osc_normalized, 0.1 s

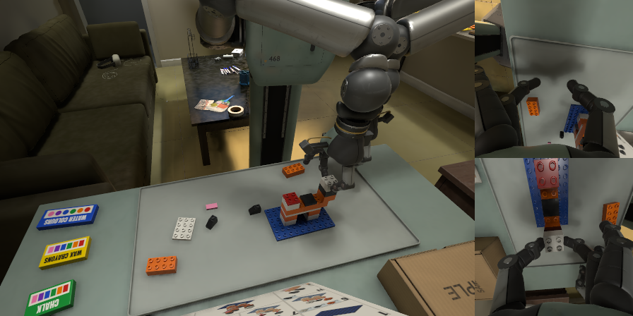R 536 28 135, -4 -2 -100, -98 -21 4, 25, tips 0 -22 144, 23 78 145, 0 20 146, -23 78 145. L 398 138 87, -5 -2 -100, 97 23 -5, 43, tips 0 31 145, 23 -103 129, 0 -30 147, -23 -100 131. Base. Camera 937 -195 560, -76 1 -65, 4 100 -3

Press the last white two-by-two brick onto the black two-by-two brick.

[0.001, 0.001, 0.011, 0.000, 0.000, 0.000, 0.84, 0.000, -0.073, 0.040, 0.000, 0.000, 0.000, 0.000, 0.111, 0.078, 0.000, 0.000, 0.000, 0.000, 0.000, 0.000, 0.000, 0.000, 0.000, 0.31, 0.000, 0.000, 0.000, 0.000, 0.000, 0.000, 0.000, 0.000, 0.000, 0.000, 0.000, 0.000, 0.000, 0.000, 0.000]
